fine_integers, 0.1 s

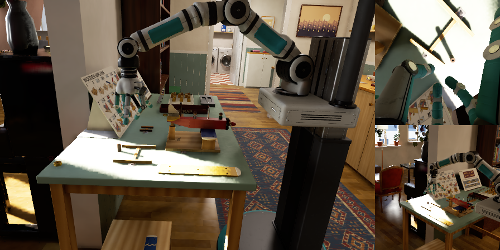R 720 137 146, -1 0 -100, 97 -25 -1, 28, tips 0 -22 147, 113 -37 129, 13 18 147, -13 18 147, -112 -36 130. Base. Camera 514 1087 455, -1 -94 -34, -100 0 4
72023,13712,14590,-24802,-19260,117,2844,0,-2200,14689,11262,-3650,12943,1299,1827,14713,-1317,1793,14680,-11166,-3641,13026,0,0,0

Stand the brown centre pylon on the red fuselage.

75394,14981,10440,-23072,-21388,38,2864,0,-2184,14683,11269,-3647,12963,1385,1880,14724,-1320,1839,14689,-11352,-3640,12839,-8,22,0
